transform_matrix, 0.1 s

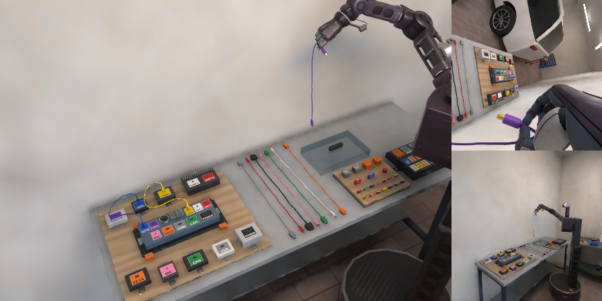R 565 -44 532, 51 6 -86, 0 100 7, 0, tips 14 30 91, 16 44 92, 6 38 52, -8 36 47, -19 35 42. Base. Camera -122 1302 1311, 51 -56 -65, -77 -63 -6
matrix: -0.862 0.004 0.507 0.565 0.040 0.997 0.060 -0.044 -0.505 0.072 -0.860 0.532; gripper: 0.000; thumb: 0.014 0.030 0.091; index: 0.016 0.044 0.092; middle: 0.006 0.038 0.052; ring: -0.008 0.036 0.047; little: -0.019 0.035 0.042
base: 0.000 0.000 0.000

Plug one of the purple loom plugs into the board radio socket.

matrix: -0.863 0.004 0.506 0.566 0.039 0.998 0.059 -0.043 -0.504 0.070 -0.861 0.532; thumb: 0.015 0.037 0.088; index: 0.017 0.038 0.088; little: -0.018 0.035 0.042
base: 0.008 0.013 0.008
